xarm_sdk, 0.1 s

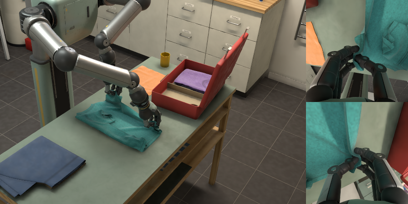R 654 -68 37, 12 42 -90, -3 91 42, 0, tips 0 -5 142, 23 2 144, 0 13 148, -23 1 144. L 393 -48 96, 0 19 -98, -9 -98 -19, 0, tips 0 5 142, 23 -3 144, 0 -13 148, -23 -2 144. Base. Camera 1433 -1299 1190, -44 69 -58, 82 57 5
right.set_servo_cartesian([654.3, -68.0, 37.2, 155.1, 6.9, 178.5])
right.set_gripper_position(3)
right.move_thumb(0.0, -4.7, 142.5)
right.move_index(23.0, 2.1, 144.0)
right.move_middle(0.0, 13.4, 148.0)
right.move_ring(-23.0, 1.3, 143.8)
left.set_servo_cartesian([392.5, -47.7, 95.8, -168.9, 0.9, -4.9])
left.set_gripper_position(2)
left.move_thumb(0.0, 4.8, 142.4)
left.move_index(23.0, -3.2, 144.1)
left.move_middle(0.0, -13.2, 148.0)
left.move_ring(-23.0, -1.7, 144.0)
base.move(0.0, 0.0, 0.0)

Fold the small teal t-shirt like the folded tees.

right.set_servo_cartesian([654.4, -66.4, 37.1, 155.2, 6.8, 178.5])
right.set_gripper_position(0)
right.move_thumb(0.0, 3.8, 138.3)
right.move_index(23.0, 0.7, 143.4)
right.move_middle(0.0, 0.6, 143.6)
right.move_ring(-23.0, 1.7, 143.4)
left.set_servo_cartesian([392.6, -46.3, 95.0, -168.9, 0.9, -4.9])
left.set_gripper_position(0)
left.move_thumb(0.0, -3.7, 138.2)
left.move_index(23.0, -1.9, 143.5)
left.move_middle(0.0, -0.7, 143.6)
left.move_ring(-23.0, -2.1, 143.9)
base.move(0.0, 0.2, 0.0)
